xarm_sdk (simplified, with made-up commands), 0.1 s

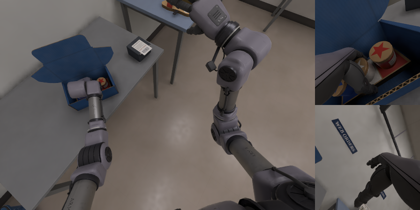R 573 -215 472, 85 20 -48, 34 48 81, 96, tips 15 -12 123, 26 105 124, 5 106 125, -16 106 122, -40 102 103. L 696 229 27, -1 1 -100, -99 -14 0, 72, tips 15 -4 125, 25 -91 125, 5 -91 125, -15 -91 122, -36 -86 110. Base. Camera 213 -18 758, 34 -11 -93, -31 -95 0
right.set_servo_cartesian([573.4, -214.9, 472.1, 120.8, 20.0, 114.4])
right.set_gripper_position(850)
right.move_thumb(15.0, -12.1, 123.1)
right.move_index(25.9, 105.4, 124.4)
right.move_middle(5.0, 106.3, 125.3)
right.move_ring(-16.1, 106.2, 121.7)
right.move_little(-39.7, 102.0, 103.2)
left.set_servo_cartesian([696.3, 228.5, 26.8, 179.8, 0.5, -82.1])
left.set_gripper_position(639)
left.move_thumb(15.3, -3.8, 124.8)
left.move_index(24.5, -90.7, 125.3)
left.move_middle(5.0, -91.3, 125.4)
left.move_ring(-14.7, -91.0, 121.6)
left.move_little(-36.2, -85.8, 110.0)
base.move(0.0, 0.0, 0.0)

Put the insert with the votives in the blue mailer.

right.set_servo_cartesian([573.8, -214.8, 472.3, 120.8, 20.0, 114.4])
left.set_servo_cartesian([696.9, 228.7, 25.5, 179.9, 0.6, -82.1])
left.set_gripper_position(506)
left.move_thumb(16.0, -30.2, 122.9)
left.move_index(24.5, -75.7, 125.3)
left.move_middle(5.0, -84.3, 125.2)
left.move_ring(-14.8, -87.3, 121.7)
left.move_little(-38.2, -88.5, 109.0)
base.move(0.1, 0.0, 0.0)
